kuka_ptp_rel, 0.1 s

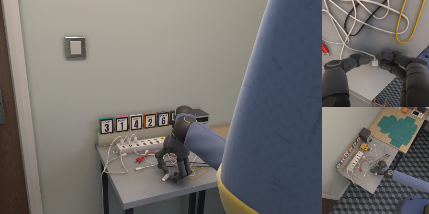R joints 4 -1 8 99 34 -92 135, 683 -344 13, 19 3 -98, -98 -7 -19, 21, tips 0 -23 159, 15 21 160, -15 21 160. Torso joints 936. Base. Camera 48 349 602, 67 -67 -31, -70 -72 4

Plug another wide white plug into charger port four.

PTP_REL {A1 0.01, A2 -0.18, A3 0.16, A4 -0.22, A5 -0.03, A6 0.27, A7 -0.15}
GRIP(21.1)
